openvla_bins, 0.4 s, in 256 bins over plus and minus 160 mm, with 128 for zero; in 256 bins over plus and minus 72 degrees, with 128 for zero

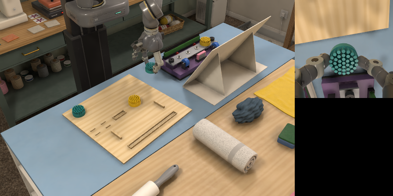R 17 -152 1498, 0 74 67, -55 -56 62, 46, tips 0 -36 175, 30 99 175, 0 33 178, -30 100 174. Base. Camera 1808, -4 -77 -64

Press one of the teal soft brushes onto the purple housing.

184 84 160 128 120 121 52 128 128 128 128 128 128 128 128 128 128 128 128 128 128 128
